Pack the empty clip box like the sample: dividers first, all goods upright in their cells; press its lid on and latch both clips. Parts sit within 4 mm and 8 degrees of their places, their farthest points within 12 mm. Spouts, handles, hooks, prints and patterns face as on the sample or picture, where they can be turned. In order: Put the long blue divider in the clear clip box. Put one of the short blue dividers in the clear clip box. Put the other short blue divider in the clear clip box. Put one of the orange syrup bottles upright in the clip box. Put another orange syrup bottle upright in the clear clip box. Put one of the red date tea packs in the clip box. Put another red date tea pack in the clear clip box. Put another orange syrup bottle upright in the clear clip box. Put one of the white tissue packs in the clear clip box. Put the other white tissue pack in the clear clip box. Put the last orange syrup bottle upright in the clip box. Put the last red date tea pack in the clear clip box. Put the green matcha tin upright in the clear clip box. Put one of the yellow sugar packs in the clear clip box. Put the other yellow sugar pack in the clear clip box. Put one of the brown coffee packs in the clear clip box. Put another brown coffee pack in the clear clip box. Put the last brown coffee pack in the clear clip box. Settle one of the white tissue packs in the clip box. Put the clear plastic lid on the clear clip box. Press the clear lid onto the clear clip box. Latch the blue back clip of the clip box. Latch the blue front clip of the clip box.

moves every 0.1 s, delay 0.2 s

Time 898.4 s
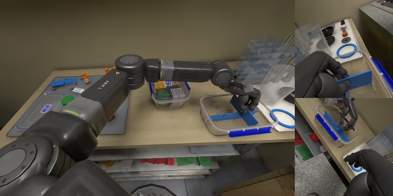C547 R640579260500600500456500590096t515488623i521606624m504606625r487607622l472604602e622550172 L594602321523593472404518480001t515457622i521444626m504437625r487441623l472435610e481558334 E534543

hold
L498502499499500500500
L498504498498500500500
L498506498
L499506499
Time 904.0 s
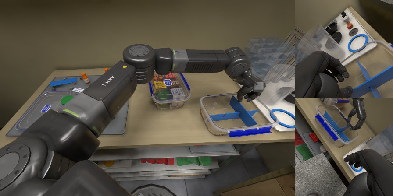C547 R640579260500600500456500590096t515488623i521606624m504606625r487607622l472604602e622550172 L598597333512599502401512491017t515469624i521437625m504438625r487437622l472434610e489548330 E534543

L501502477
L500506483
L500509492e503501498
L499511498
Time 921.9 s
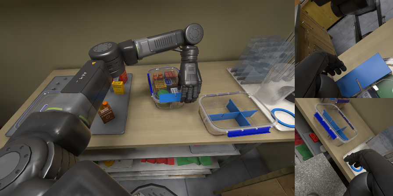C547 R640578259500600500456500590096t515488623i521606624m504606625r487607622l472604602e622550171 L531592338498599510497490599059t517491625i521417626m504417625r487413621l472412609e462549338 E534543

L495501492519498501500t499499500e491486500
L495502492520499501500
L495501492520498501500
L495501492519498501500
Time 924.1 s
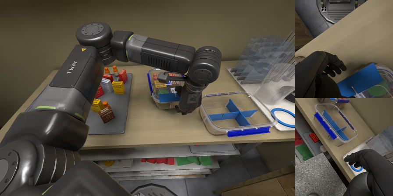C547 R640578259500600500456500590096t515488623i521606624m504606625r487607622l472604602e622550172 L525593332491564576493423564058t515490625i521417626m504417625r487416622l472414609e460536337 E534543

L499502500500501500500t500498500i500503500m500503500r500503500l500505500
L499504500500502500500t500492500i500509500m500509500r500509500l500510500
L499506500500503500500t500489500i500512500m500512500r500512500l500513500
L499506500500503499500t500489500i500512500m500512500r500512500l500512500
L499506501500503499500t500490500i500506500m500505500r500506500l501506500
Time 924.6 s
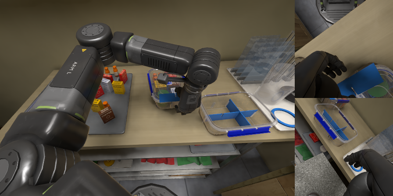C547 R640578259500600500456500590096t515488623i521606624m504606625r487607622l472604602e622550172 L526594333493564577495423564044t515484625i521424626m504424625r487424622l472423609e460536337 E534543

L499505502500503500500t500496500i500506500m500505500r500505500l501504500
L499503504t500496500
L499501505t500497499m500502500
L498500505t500491498i500505499m500503499
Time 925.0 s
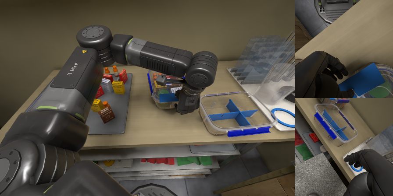C547 R640578259500600500456500590096t515488623i521606624m504606625r487607622l472604602e622550172 L526596333496564577497423564028t515475625i521433626m504432625r487432622l473431609e459538338 E534543

L498499505t499499500i501500500m500501500
L498499505i500499500
L499499505
L499499503t500501500i500499500
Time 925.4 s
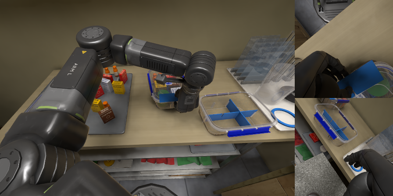C547 R640578259500600500456500590096t515488623i521606624m504606625r487607622l472604602e622550172 L526596335496564577497423564022t515472624i521435625m504434625r487433622l473431609e458538338 E534543

hold
L498499500
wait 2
Lt500495500i500505500m500505500r500506500l500505500
hold
Lt500495500i500505500m500505500r500506500
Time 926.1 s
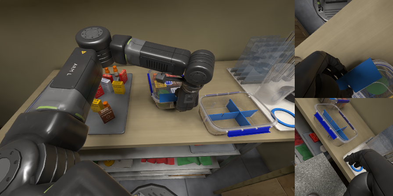C547 R640578259500600500456500590096t515488623i521606624m504606625r487607622l472604602e622550172 L526596336496564577497423564023t515472624i521434625m504434625r487433622l473431609e458538338 E534543

Lt500496500i500506500m500505500r500506500l500505500
Lt500496500i500505500m500505500r500506500
Lt500496500i500506500m500505500r500506500l500505500
Lt500495500i500501500m500500499r500506500l500505500
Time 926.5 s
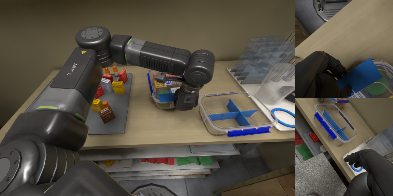C547 R640578259500600500456500590096t515488623i521606624m504606625r487607622l472604602e622550172 L526596336496564577497423564011t515466624i521441626m504440626r487441622l473438609e458538338 E534543

Lt500499499i500502499m500502499r500502499l500506500
Lt500495498i500504498m500502499r501503499l500505500
L499499500t501491497i499507498m500503500r501503499
Lt501493498i499505499r501502499l501500500
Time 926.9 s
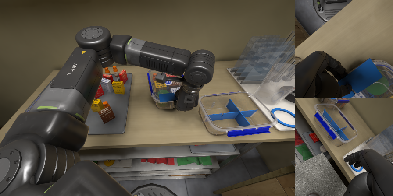C547 R640578259500600500456500590096t515488623i521606624m504606625r487607622l472604602e622550172 L526596336496564577497423564007t515465625i521442626m504442625r487445622l472444609e458538338 E534543

L499499500t500494498m500503499r500503499l501500500
L499500499i500503499
hold
L499500499l499500500
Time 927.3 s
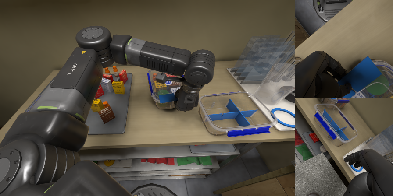C547 R640578259500600500456500590096t515488623i521606624m504606625r487607622l472604602e622550172 L526596336496564577497423564004t516463624i521445626m504444625r487445622l473445609e458538338 E534543

L499500498t500493498i500503499r501504499
Lt500491498i500504499
L498498498t500490497m500501499r501504498l500501500
L498497498t500489497
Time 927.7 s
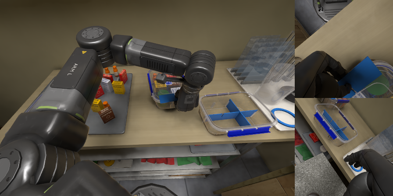C547 R640578259500600500456500590096t515488623i521606624m504606625r487607622l472604602e622550172 L526597335496564577497423564003t515463624i521445625m504445625r487446623l472445609e459538338 E534543

L498495499
L499494500r500503499
L499492501
L499492502i500505499m500502500l500501500
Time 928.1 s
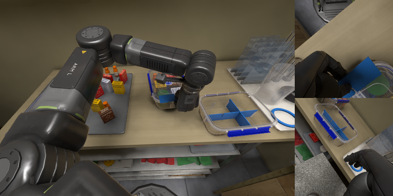C547 R640578259500600500456500590096t515488623i521606624m504606625r487607622l472604602e622550172 L526596335496564577497423564001t515462624i521446625m504445624r488446622l472446609e458538338 E534543

L498492502i500505498
L498493503m500503500r501503499
L498493503t499491497i499506498
L499494503l501501500
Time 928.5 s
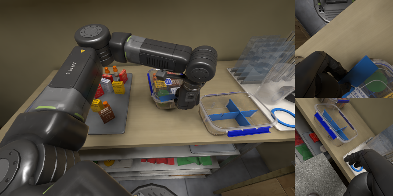C547 R640578259500600500456500590096t515488623i521606624m504606625r487607622l472604602e622550172 L526593336496564577497423564000t516461624i521446625m504446624r487448622l472447609e458537338 E534543

hold
hold
hold
L498495499t500488496i500508497m501503499
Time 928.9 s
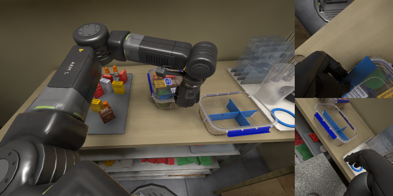C547 R640578259500600500456500590096t515488623i521606624m504606625r487607622l472604602e622550172 L526591337496564577497423564000t515461624i521446626m504447625r488449621l473448609e458536338 E534543

L498490499t501481492i499511495m501505497l500501500
L499485500497500499500t501480492i499512495r500502499
L499485500495500499500t501479491
L499488501491500499500t501480492
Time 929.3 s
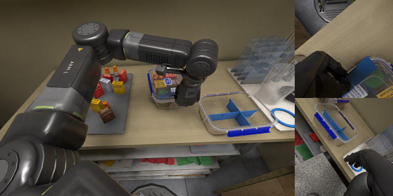C547 R640578259500600500456500590096t515488623i521606624m504606625r487607622l472604602e622550172 L526589336496565576497424565000t515460624i521447625m504448624r488449621l473449609e457535337 E534543

L498493501489500500500m500505498l500501500
L499496502487500499500i499513495e494503501
L498497502487500499500e494503501
L499496502486500499500
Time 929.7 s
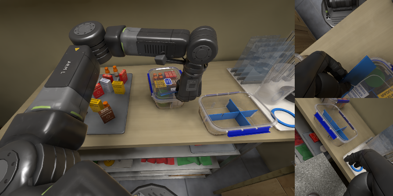C547 R640578259500600500456500590096t515488623i521606624m504606625r487607622l472604602e622550172 L526586337496574567496433574000t516459624i521446626m504448624r488449621l473450609e455535338 E534543

L498497501487500499500
L499496501487500499500
L498497501487500499500
L499496502487500499500
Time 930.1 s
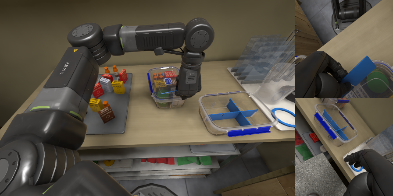C547 R640578259500600500456500590096t515488623i521606624m504606625r487607622l472604602e622550172 L526585336497585553496447585000t516460624i521446626m504448624r488449621l473450609e454537338 E534543

L498498502487500499500
L499497502487500499500
L498497502487500499500
L499497502486500500500
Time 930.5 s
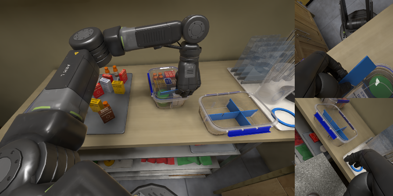C547 R640578259500600500456500590096t515488623i521606624m504606625r487607622l472604602e622550172 L526584337498593537495463593000t516460624i521446626m504448624r488449621l473450609e453540338 E534543

L498497502486500500500
L499498502487500499500
L498498502487500499500e503504500
L499497502487500499500
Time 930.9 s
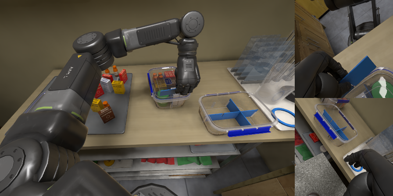C547 R640578259500600500456500590096t515488623i521606624m504606625r487607622l472604602e622550172 L526584337499598520495480598000t516460624i521446626m504448624r488449621l473450609e455543339 E534543

L499497502487500499500
L499499501490500499500
L498499501493500500500
L498499500496500500500r500501500l500501500
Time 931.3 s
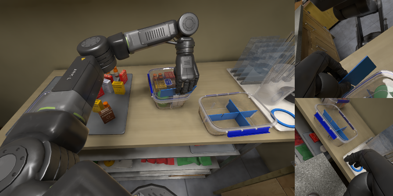C547 R640579259500600500456500590096t515488623i521606624m504606625r487607622l472604602e622550172 L526584337500600504495496600000t516460624i521446626m504448624r488449621l473450609e456545339 E534543

hold
hold
hold
Lt498496499i500499500m501506497r500498500
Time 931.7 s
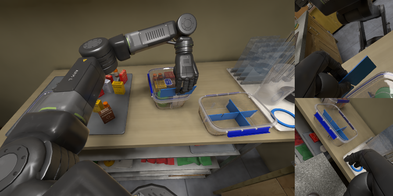C547 R640579259500600500456500590096t515488623i521606624m504606625r487607622l472604602e622550172 L526584337500600500495500600000t516460624i521446626m504448624r488449622l473450609e457546339 E534543

Lt498493498r500497500
Lt499490497r500496500
Lt499487496i500502499m500504498r500499500
Lt499485495i500504499r500501500
Lt499484495
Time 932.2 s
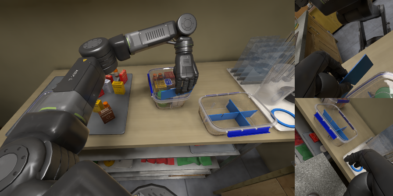C547 R640579259500600500456500590096t515488623i521606624m504606625r487607622l472604602e622550172 L526584337500600500495500600000t516460624i521443626m505449624r488446621l473451609e457546339 E534543

hold
hold
hold
L502497499500497500500
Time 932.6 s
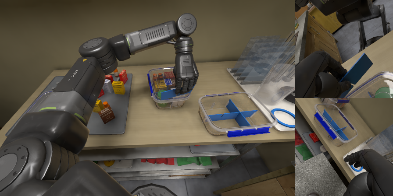C547 R640579259500600500456500590096t515488623i521606624m504606625r487607622l472604602e622550172 L526584337500600500495500600000t516457624i522442627m505447625r488447621l473451609e457546339 E534543

L505495498500494500500
L511495496500490499500
L516496494499486498500
L522498492499482498500
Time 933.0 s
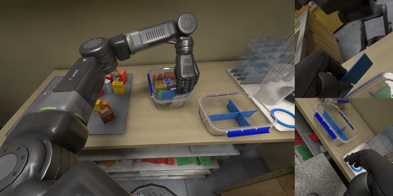C547 R640579259500600500456500590096t515488623i521606624m504606625r487607622l472604602e622550172 L527583337500600500490500600000t516457624i522442627m505447625r488447621l473451609e457546339 E534543

L524498492499480498500
L526498491500479498500e502498500
L526498491500478498500e501497500
L526498491500477498500e501496500
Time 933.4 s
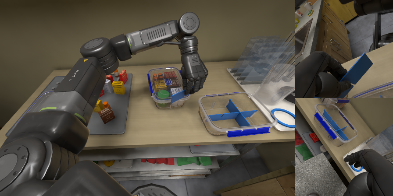C547 R640579259500600500456500590096t515488623i521606624m504606625r487607622l472604602e622550172 L536583334502600499468501595000t516457624i522442627m505447625r488447621l473451609e458546339 E534543

L526498491500477497500e501497500
L526498491500477497500e502496500
L526499491500478497500e501494499
L526499491500478497500
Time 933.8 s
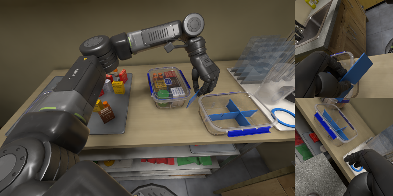C547 R640578259500600500456500590096t515488623i521606624m504606625r487607622l472604602e622550172 L546582330504600500442502581000t516457624i522442627m505447625r488447621l473451609e458544339 E534543

L526499491500478498500
L526500491500478498500
L526500491500478498500
L526500491500478497500
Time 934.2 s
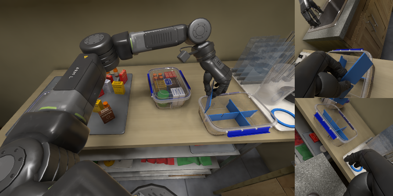C547 R640578259500600500456500590096t515488623i521606624m504606625r487607622l472604602e622550172 L557582327506600502421504561000t516457624i522442627m505447625r488447621l473451609e460542338 E534543

L526500491500477497500
L526501491500477497500e516480494
L524504490501479498500
L516517494501486499500
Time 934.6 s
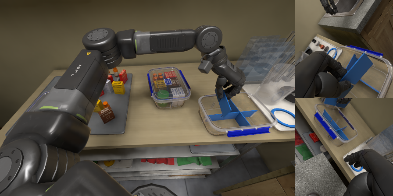C547 R640578259500600500456500590096t515488623i521606624m504606625r487607622l472604602e622550172 L567583324508600504407506536000t516457624i522442627m505447625r488447621l473451609e465537337 E534543

L508530496500492499500
L501533500
L499525500
L498511500
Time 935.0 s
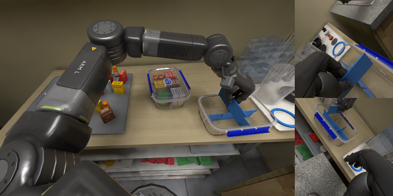C547 R640579259500600500456500590096t515488623i521606624m504606625r487607622l472604602e622550172 L573591322509599506402507519000t516457624i522442627m505447625r488447621l473451609e469537336 E534543

L498504499
hold
hold
hold
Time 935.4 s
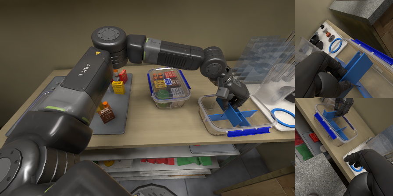C547 R640578259500600500456500590096t515488623i521606624m504606625r487607622l472604602e622550172 L573596322509599506402508519000t516457624i522442627m505447625r488447621l473451609e469538336 E534543

L499501500
L499502500500500499500
L499503500
L498503500501500498500
hold
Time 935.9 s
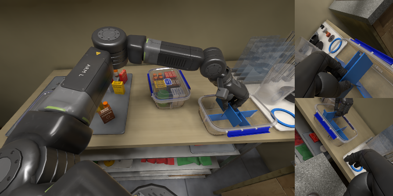C547 R640578259500600500456500590096t515488623i521606624m504606625r487607622l472604602e622550172 L574596322510599506402508519000t516457624i522442627m505447625r488447621l473451609e469539336 E534543

hold
hold
L499500500
L499501500499500500500
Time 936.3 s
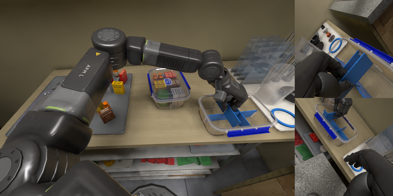C547 R640578259500600500456500590096t515488623i521606624m504606625r487607622l472604602e622550172 L573597322511599506402509519000t516457624i522442627m505447625r488447621l473451609e468539337 E534543

L499502499
L499502499
L499503499
L498504500e503497499
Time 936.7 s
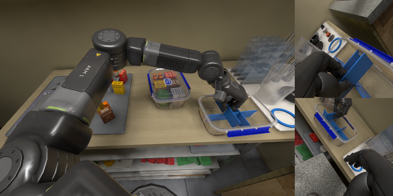C547 R640578259500600500456500590096t515488623i521606624m504606625r487607622l472604602e622550172 L573598322511599505402509519000t516457624i522442627m505447625r488447621l473451609e468540337 E534543

L498504500e502497499
L499503500e500500500
hold
hold
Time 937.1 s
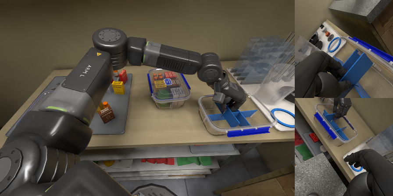C547 R640579259500600500456500590096t515488623i521606624m504606625r487607622l472604602e622550172 L574600322511599506402510519000t516457624i522442627m505447625r488447621l473451609e469540337 E534543

hold
hold
hold
L497500500500500498500
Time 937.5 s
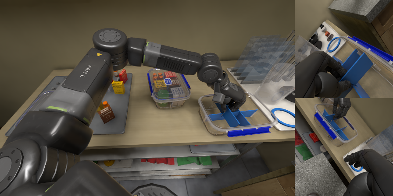C547 R640578259500600500456500590096t515488623i521606624m504606625r487607622l472604602e622550172 L573600322511599506402510519000t516457624i522442627m505447625r488447621l473451609e469540337 E534543

L497500500500500496500
L496500500501500494500
L496501500501500494500
L497502500
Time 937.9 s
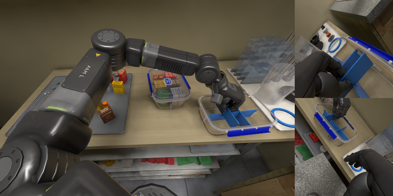C547 R640578259500600500456500590096t515488623i521606624m504606625r487607622l472604602e622550172 L573600322515599506403513519000t516457624i522442627m505446625r488447621l473451609e467541337 E534543

L498502500
L499503500
L499503500
L499503500
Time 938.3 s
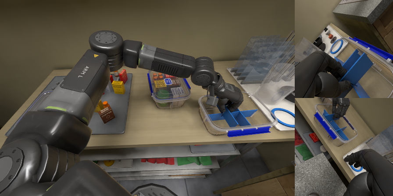C547 R640578259500600500456500590096t515488623i521606624m504606625r487607622l472604602e622550172 L573601322518598506403517519000t516457624i522442627m505446625r488447621l473451609e465542338 E534543

L499502499
L499502499
hold
hold
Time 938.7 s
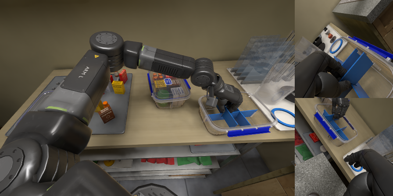C547 R640578259500600500456500590096t515488623i521606624m504606625r487607622l472604602e622550172 L573602322518598506403517519000t516457624i522442627m505446625r488447621l473451609e465542338 E534543

hold
L499502500
L499504499501499500500
L499505499
L499505499
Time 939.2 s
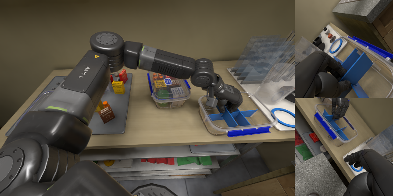C547 R640578259500600500456500590096t515488623i521606624m504606625r487607622l472604602e622550172 L573602322518598507403517519000t516457624i522442627m505446625r488447621l473451609e466542338 E534543

hold
hold
Lt497499498i500505499
Lt496502498i500504499
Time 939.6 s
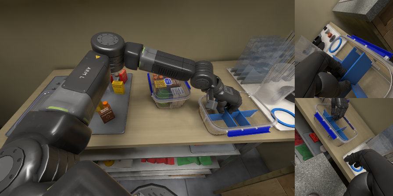C547 R640578259500600500456500590096t515488623i521606624m504606625r487607622l472604602e622550172 L573604322518598507403517518000t516457624i522442627m505446625r488447621l473451609e466543338 E534543

Lt496503498i500503499
Lt497500497i500501499
Lt499499499m500502499
Lt501498501i500499501m500499501
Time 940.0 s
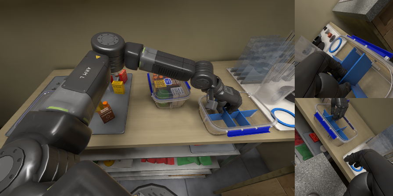C547 R640578259500600500456500590096t515488623i521606624m504606625r487607622l472604602e622550172 L573604322518598507403517518000t514461623i522444626m505449624r488447621l473451609e466543338 E534543

Lt501499502i500498501m500498501r500499500l500499500
Lt501501501i500498500m500497500r500498500l500498500
Lt500503500i500498499m500497499r500497500l500497500
Lt500504500i500497499m500497499r500496500l500496500
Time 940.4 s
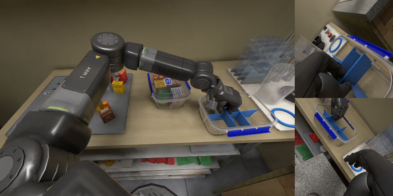C547 R640578259500600500456500590096t515488623i521606624m504606625r487607622l472604602e622550172 L573604322518598507403517518001t515459624i522441627m505446625r488446621l473450609e466543338 E534543

Lt500510501i500494499m500493500r500492500l500490500
Lt500512501i499496499m500494501l500490500
Lt500513502i499498500l500494500
Lt501511502i499501500l500494500
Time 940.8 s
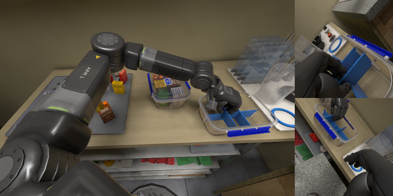C547 R640578259500600500456500590096t515488623i521606624m504606625r487607622l472604602e622550172 L573604322518598507403516518011t515464623i522436626m505440625r488439621l473441609e466543338 E534543

L499497500t500502501i500501500
L499494499t501499500
L499489499t501497500
L499484500t500497500
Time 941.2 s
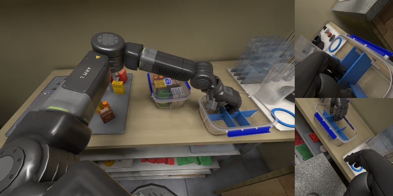C547 R640578259500600500456500590096t515488623i521606624m504606625r487607622l472604602e622550172 L573604322518598507403516518020t515473625i521437626m505438625r488438621l473435609e466542337 E534543

L499481500500499500500t500497500
L501480500499497500500
L504484500497492501500e507485496
L507491501494485503500
